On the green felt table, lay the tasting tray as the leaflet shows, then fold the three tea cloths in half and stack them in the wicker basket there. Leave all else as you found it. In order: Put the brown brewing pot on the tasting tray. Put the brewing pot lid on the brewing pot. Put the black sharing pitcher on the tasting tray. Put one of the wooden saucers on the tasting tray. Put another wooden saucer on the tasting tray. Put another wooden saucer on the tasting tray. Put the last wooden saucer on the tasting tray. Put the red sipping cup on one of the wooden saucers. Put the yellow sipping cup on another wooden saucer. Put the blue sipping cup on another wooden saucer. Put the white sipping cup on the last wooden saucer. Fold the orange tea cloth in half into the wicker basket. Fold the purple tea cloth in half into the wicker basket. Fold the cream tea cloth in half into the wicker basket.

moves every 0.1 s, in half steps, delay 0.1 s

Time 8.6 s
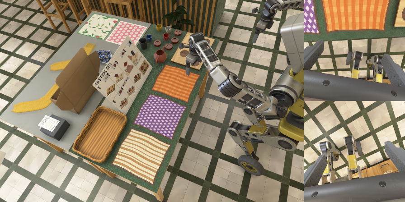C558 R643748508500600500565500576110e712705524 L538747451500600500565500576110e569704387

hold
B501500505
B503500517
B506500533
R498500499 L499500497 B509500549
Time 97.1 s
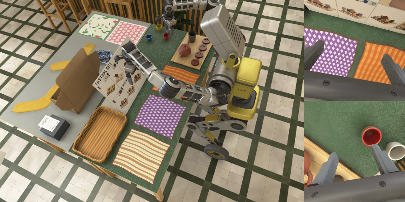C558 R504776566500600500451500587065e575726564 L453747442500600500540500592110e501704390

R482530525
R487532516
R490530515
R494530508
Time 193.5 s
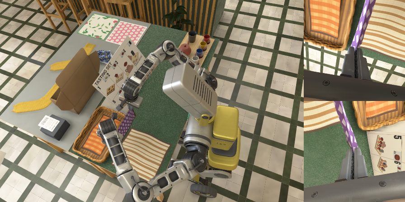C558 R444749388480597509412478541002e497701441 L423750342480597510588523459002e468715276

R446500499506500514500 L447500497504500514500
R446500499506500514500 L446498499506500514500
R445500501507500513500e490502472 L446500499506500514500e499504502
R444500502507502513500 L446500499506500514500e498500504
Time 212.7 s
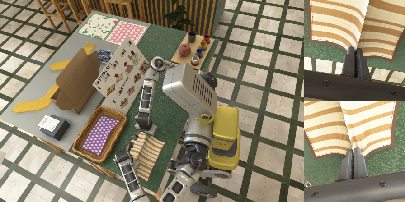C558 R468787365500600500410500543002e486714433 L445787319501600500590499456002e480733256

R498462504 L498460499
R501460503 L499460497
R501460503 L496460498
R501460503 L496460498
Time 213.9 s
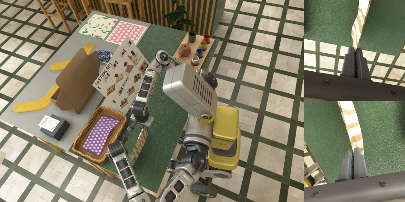C558 R465764367498600501410498543002e491706434 L443764321500600501590501456002e478725259

R489472508504500502500 L486470504
R489472508504500502500 L486470504500498504500
R488472510 L486472504
R488470510501500503500 L486472504501500503500
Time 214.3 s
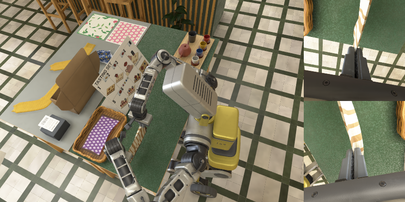C558 R462758368497600502410496543002e492704433 L440758322497600502590503457002e477722261

R489472508 L486472504
R493482505502500501500 L492482503
L496492500499500502500
hold
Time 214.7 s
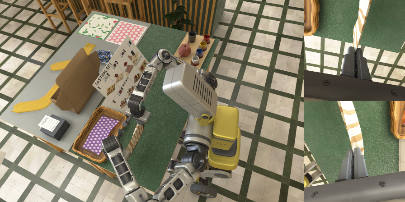C558 R461754369496600502410495543002e493703433 L438755323497600503590504457002e476721263

hold
hold
hold
R498498504502500501500 L496498498499500502500
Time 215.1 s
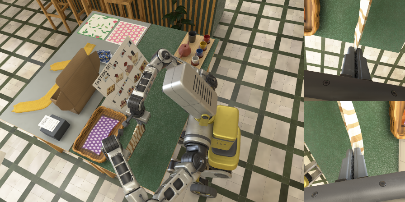C558 R461754369496600502410495543002e493703433 L438754323496600503590504457002e476721263

R485494512503500506500 L483492507501500507500
R468488522506500510500e509490500 L467486515503500511500
R459484526505500512500 L460484520504498514500
R457484525507500513500 L458484521504498514500e492486516
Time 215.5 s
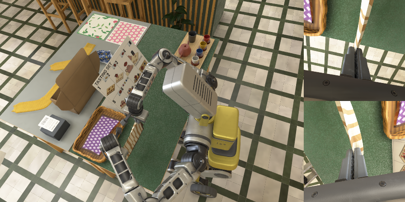C558 R455752372490599505410489543002e494702433 L433752325491599505590511457002e475720265

R456484527507500513500 L458482521504498514500e493482517
R456486527507498513500 L456482520504500514500
R456490527507500513500 L456488520506500514500
R454494528507500513500 L453496520506500514500
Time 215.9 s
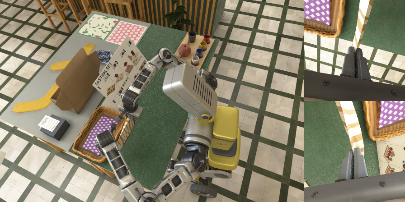C558 R446749377481598508411479542002e494702433 L424749330482598509589520458002e473717268

R452498527508500511500 L450498521504500514500
R451498528508500511500 L449498523504500514500
R451498528507502513500e499500497 L449498523504498514500
R452498527507500513500e501498498 L450498521504498514500
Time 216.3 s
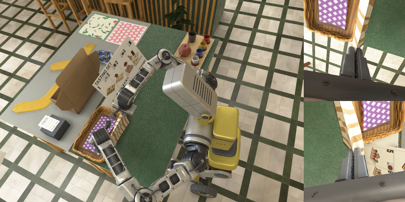C558 R436749382473596513413470540002e493703433 L414749335473596513586530459002e469717272

R452498527507500513500 L450498521504500514500
R452500527507500513500 L450498521506500514500
R448500529506500514500 L447498524506500514500
R444500529508502515500 L442498524507500517500e487500520
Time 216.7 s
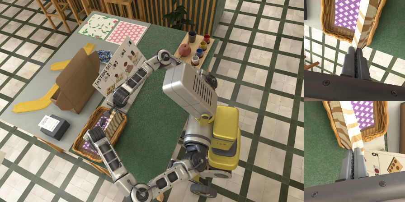C558 R426749387464592516416461539002e492704433 L404749340465592516583539461002e466718277

R441500530509502516500 L440500525507500517500e487502520
R441500530509500516500 L440500523507500517500e486502522
R442500533509500516500 L441500526507500517500
R443500531508500515500 L441500526507498517500
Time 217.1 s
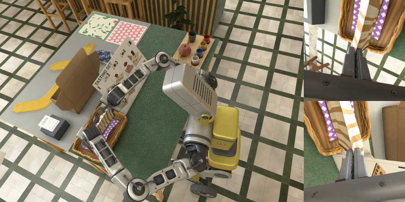C558 R414749393455586522422450536002e490706431 L392749346455587521578550463002e463718282

R443500531508500515500 L440500525507498517500
R443500531509500518500e493508492 L441500526507500517500
R443500531509502518500 L441500526507500517500
R445500527508502515500 L443500522507500517500
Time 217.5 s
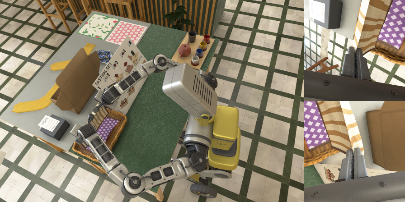C558 R402749398445579526428439534002e488709429 L380749352445580526572560466002e459720287

R458506523506500510500 L458506516
R473512517 L472512510502498505500
R482514513 L478512507
R480514512 L479514505
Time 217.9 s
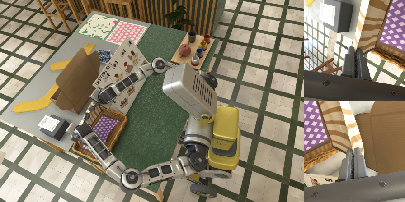C558 R395751402441576527431435532002e486712428 L373751355441576527569565467002e457722292

R480514512 L479514505
R483514511 L481514506
R488518510 L487516502e497500510
R495520506 L493520501
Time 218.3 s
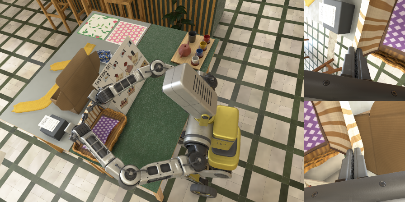C558 R392754403442576527431435532002e485716427 L370754357441576527569565467002e456724295

R497520505 L496520500
R497522505 L495522497
R497524505 L495522497
R497522505 L495522497
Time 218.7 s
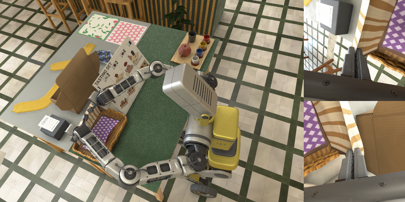C558 R391759404441576527431435532002e484718428 L369759357441576527569565468002e455725295

R498512504
L497504496
hold
hold
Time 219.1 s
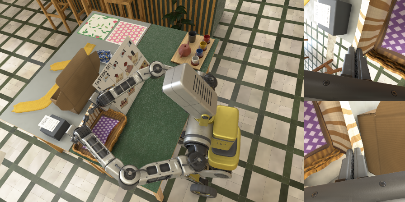C558 R391761404441576527431435532002e484718428 L369761357441576527569565468002e455726295

hold
hold
hold
hold
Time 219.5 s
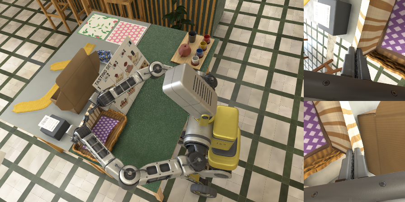C558 R391761404441576527431435532002e484718428 L369761357441576527569565468002e455726295

hold
hold
hold
hold
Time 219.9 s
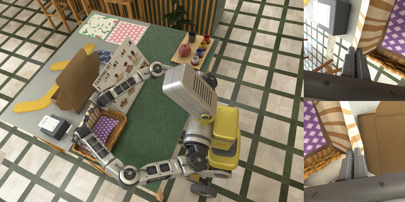C558 R391761404441576527431435532002e484718428 L369761357441576527569565468002e455726295

hold
hold
hold
hold
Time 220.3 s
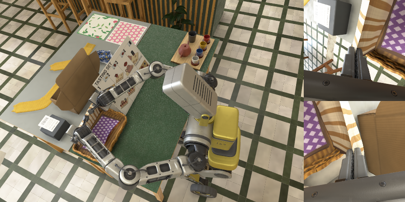C558 R391761404441576527431435532002e484718428 L369761357441576527569565468002e455726295

hold
hold
hold
hold
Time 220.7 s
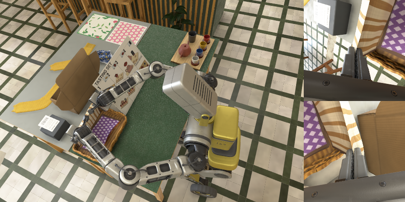C558 R391761404441576527431435532002e484718428 L369761357441576527569565468002e455726295

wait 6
R500508504500502500500 L500506496
R501514503 L500512496
R501516503e500500500 L498516495
R501516503e500498500 L498516495
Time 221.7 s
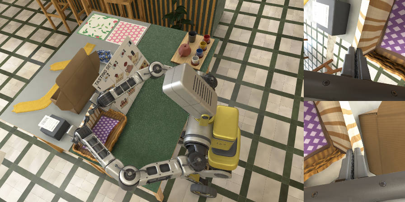C558 R391763404442576527431435532002e484719428 L369763357441576527569565468002e455727294

R501516503 L498516495
R501516503 L500516496
R504514502499502497500 L503514495498500499500
R507512499 L506512492
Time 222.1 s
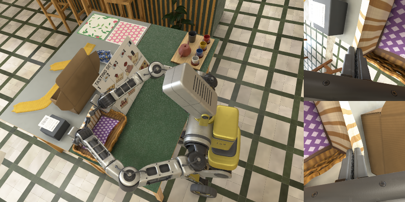C558 R391766403442577527430436533002e483719428 L370766357442577527569564467002e455728293

R510512498 L507512490499498497500
R510512498500500500500 L506512492
R509512500 L508512493
R509512500499500497500 L509512491498500499500
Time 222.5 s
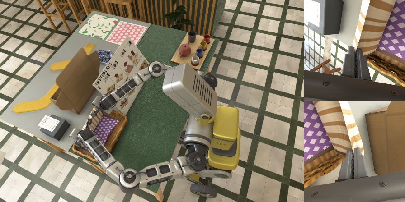C558 R393769402442577527430437533002e483719430 L372769356443577527570563468002e455729291

R513514498 L510514489
R515516497500502496500 L513516489497500496500
R518518496500502496500 L515518488497498496500
R518518496498500495500 L515520488496498495500
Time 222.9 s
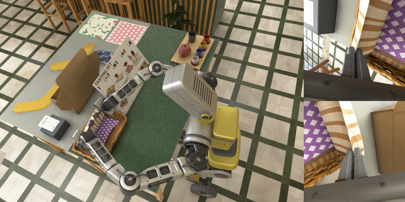C558 R396772401445579526428439534002e483720431 L375772354444579526572561467002e456730289

R518518496497500496500 L515520488496500495500
R516518495497502496500 L515520488497500496500
R516520495500502496500 L515520488497498496500
R516520495500500496500 L515520488497498496500
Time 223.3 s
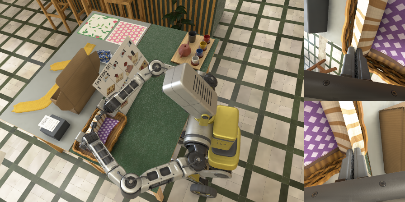C558 R400776399447581525427442535002e483720432 L378776353447581525573559466002e457731286

R518520496498500495500 L515520488497500496500
R518520496e502498501 L515518488498500495500e503494490
R518520496498502495500 L515518488497498494500e503498495
R517518493498502495500 L515518488496498495500e505500491
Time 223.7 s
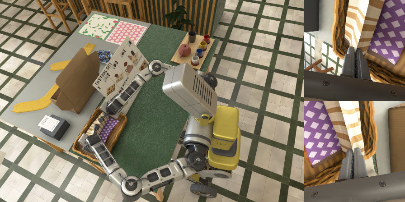C558 R403780398449583523425444535002e483720432 L382780351450583524575555465002e457731284

R517518493498500495500 L515520488497500496500
R519520494498500495500 L515518488497500496500
R518520496 L515518488497498496500
R516520495498502495500 L515520488496498495500
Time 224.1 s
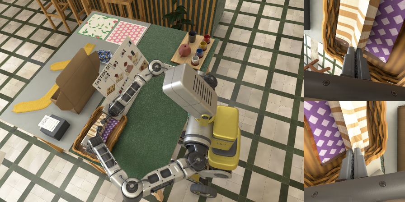C558 R407784396452585522423447536002e483721433 L385784349452585522577553464002e458731282

R516520495 L515520488496500495500
R517520493498500495500 L515520488497500496500
R518518496498500495500 L515520488497500496500
R518518496 L515520488498500495500
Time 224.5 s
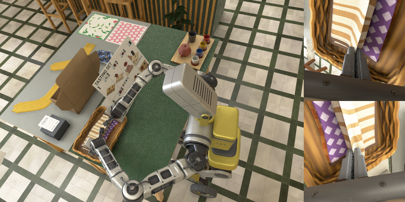C558 R410788394455587521421451537002e483722434 L389788347455587521578550463002e459733280

R516520495500502496500 L515518488497498494500
R516518495498500495500 L515518488
R516514495 L513514489496498498500
R515510497499500497500 L512510490496500498500
